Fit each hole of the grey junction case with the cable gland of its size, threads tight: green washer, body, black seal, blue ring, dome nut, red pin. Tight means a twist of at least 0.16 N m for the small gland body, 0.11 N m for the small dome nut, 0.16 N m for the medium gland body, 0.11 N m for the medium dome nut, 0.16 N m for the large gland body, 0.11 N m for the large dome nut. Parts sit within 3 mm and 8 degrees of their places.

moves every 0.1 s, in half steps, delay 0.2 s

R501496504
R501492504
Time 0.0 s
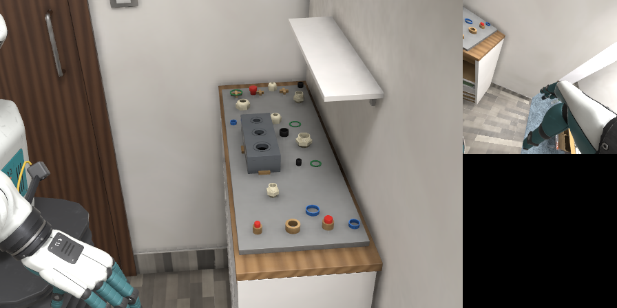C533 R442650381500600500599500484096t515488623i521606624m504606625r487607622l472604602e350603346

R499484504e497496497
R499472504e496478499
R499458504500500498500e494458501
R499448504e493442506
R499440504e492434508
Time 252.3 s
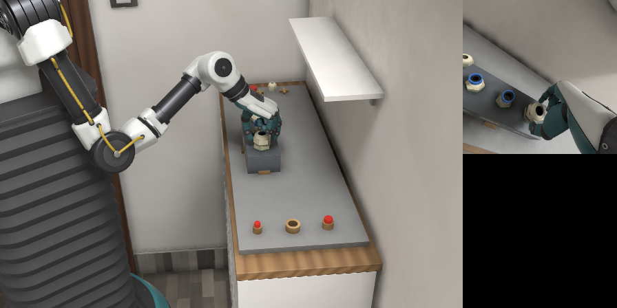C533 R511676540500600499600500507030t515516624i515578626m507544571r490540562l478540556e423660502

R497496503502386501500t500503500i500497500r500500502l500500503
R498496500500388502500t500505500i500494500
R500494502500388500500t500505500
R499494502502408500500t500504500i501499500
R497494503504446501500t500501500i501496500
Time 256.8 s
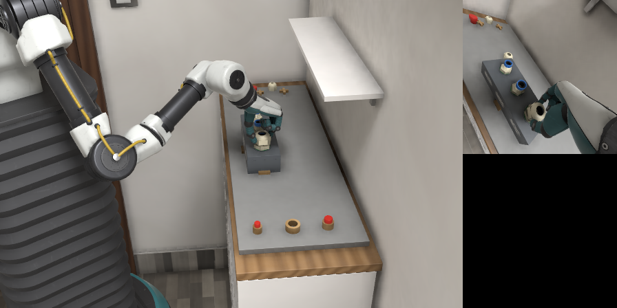C533 R511676541500600501591500542020t515522624i515571625m507543570r490540563l479540557e426655488

R496496501498628500500
R497496503498624500500t501514497i502485497m500500498r500500498l500500498
R497494503498578500500t500506499i501494499m499500500r499500500l501500500
R497494503498518500500t500499500i500501500m500500501r500500501l500500501
R498496500498452500500t500497500i500502500
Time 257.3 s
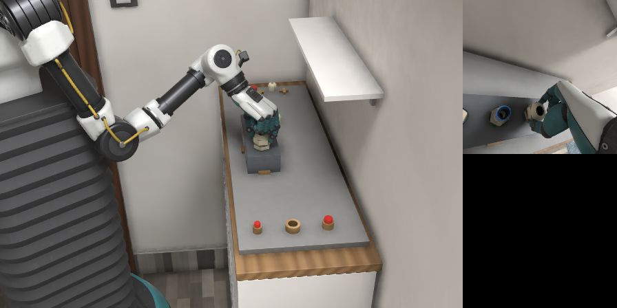C533 R511677541501600501584500446020t515522624i514570625m507543566r491540559l479540554e423660522

R498496500498408500500t501495500i500504500
R496496499498382500500t500493500i500507500m500500503r500500502l500500502
R496496501500374500500t500495500i500505500m500500505r500501503l500499504
R496496501500376500500t500498500i501502500m500500505r500500504
R497496503500380500500t500501500i501500500m500500504r499501503
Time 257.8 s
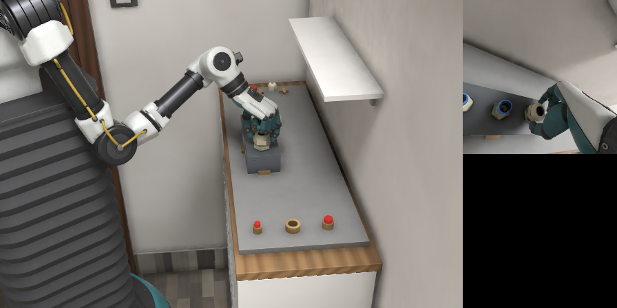C533 R511676541500600500598499479028t515516624i514576626m507543568r491540560l478540555e422661512

R497496503500382500500r499500502l501500502
R497496503502384501500r500500502
R499496502502386501500t500505500i500495500
R500496502502388501500
R500494502502402500500t500505500i500500499
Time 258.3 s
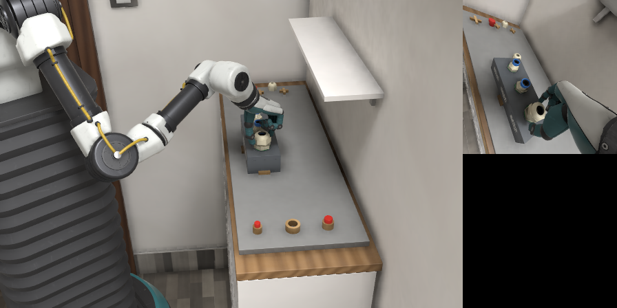C533 R511677541501600499571500571030t515515624i515578626m507543574r490541565l479539559e431648479

R499494502502450500500t500504500i500502500
R499496502502504500500t500504500
R496498501500558502500t500500499i500499500
R496498501500590502500t501505499i501493499r500500499l500500499
R497496503502608500500t501511498i501488498m500500497r500500497l500500497
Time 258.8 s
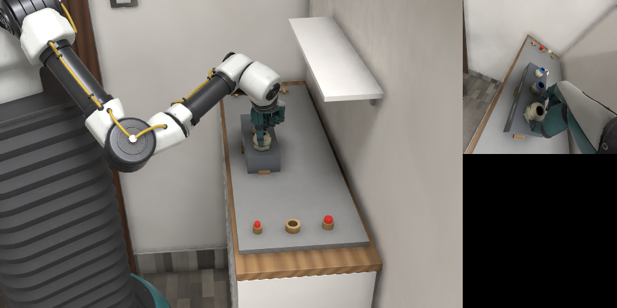C533 R511676541501600500522500598024t515521624i515577625m507543574r490540566l479539560e440641477

R499496504501614498500t502516497i502483497
R499496504500614498500m500500497r500500497l501500497
R499496504500616500500t502517497i502484497m500500497r500500497
R499496502500618500500t502517496m500500497l501501498
R499496502500622500500m500500497r500500497l500500498
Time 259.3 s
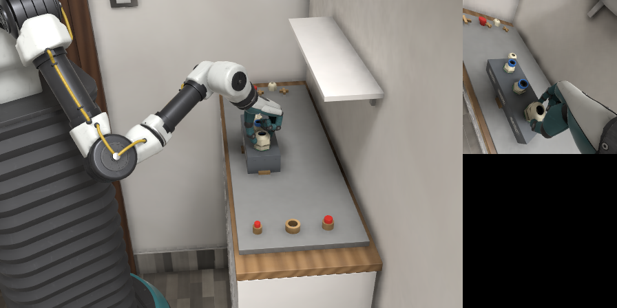C533 R511676540501600500587499549021t515522624i516573625m507543571r490540563l479539557e427653486

R499496502498624500500m500500497l500500498
R501496504498628500500m500500497r500501497l500500498
R501496504498602499500t501510498i500491498m500500499r500500499l500500499
R500496502498544499500t500501500i500499500m500500502r500500501l500500501
R498496500498478499500t501498500i501502500
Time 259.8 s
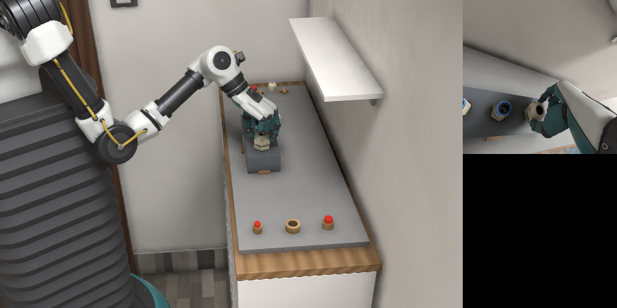C533 R511676541500600501588501453021t515522624i516573625m507543566r491540558l479540553e423661520

R498496499498422500500t501497500i501504500
R498496499498390500500t500497500i500505500
R498496500500376500500t500497500i500502500
R497496503500376500500
R497496503500380500500
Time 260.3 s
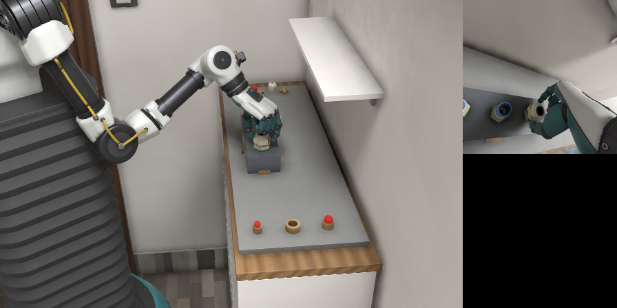C533 R511677540500600500596500472026t515519624i517577625m507543568r491540559l479540554e422661515

R497496503500382500500
R497496503502386500500t500499500i499501500m500500503r500500502l500500502
R497496503502386501500t500506500i498496500m499500507r499500507l500499505
R499496502500388502500
R501494504502390501500i500496500
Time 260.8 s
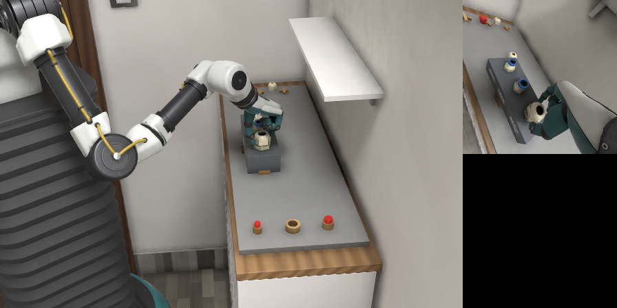C533 R511677541501600499576500565029t515516624i516577625m507543568r491540560l479540555e430650481

R499494504502418500500t500501500i501498500r500500501
R499494504504456499500t500507499i501492499m500500499r500500499l501501499
Rt500514497i501486497m501500497r500500497l501501498
Rt501515497l501500497
Rt501509498i501494499m500500497r500500497l501500497
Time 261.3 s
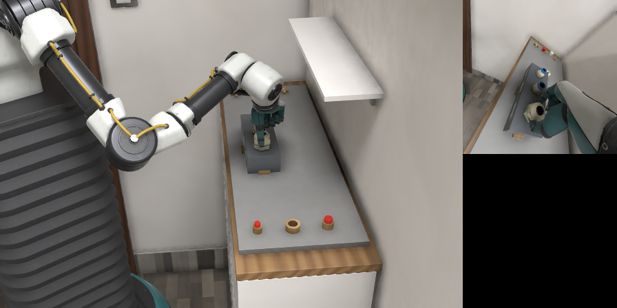C533 R511676541501600500513500599024t515520625i515574625m506543574r490540566l479539559e441641478

R498496500500504500500t501507499i501495500m500500497r500500497
R496496501500516500500m500500497r500500497l500500498
R496496501498536500500i500495499m500500497r500500497l500500498
R498498500498568500500t500509499i500492499m500500497l500500498
R499498502500594500500t501509499m500500497r500501497l500501498
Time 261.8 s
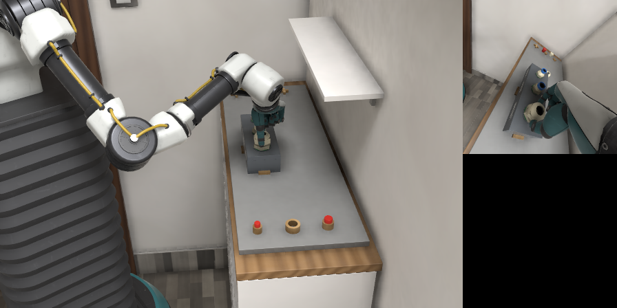C533 R511676541501600501516499599022t515521624i515573626m506543569r490540561l479539555e441640478

R497498503502608500500t501509499i501492499m500500497
R497498503502612500500t501511498i501490498m500501498l500501499
R499498502500614500500t502513497i501488497m500501498r500501499l500501499
R499498502500616500500t503515497i502486497m500501499r500501499
R499498502500616498500t503516496i502484496m500501499r500501499l500501499
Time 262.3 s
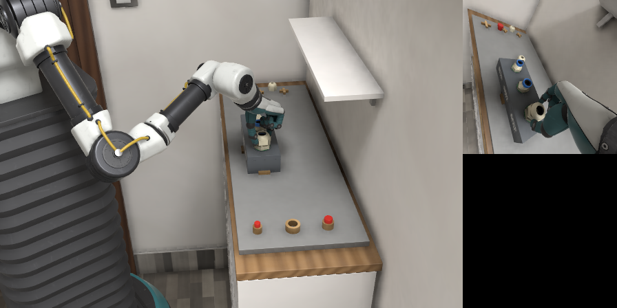C533 R511676541500600501577499563020t514522624i515573626m506544564r490541558l478540552e430650480

R499498502498620500500t503518496i502484496r500501499
R499496502498624500500
R499496502498626500500
R499496502498594500500t501509498i501492498
R499496502498538500500t500501500i500501500
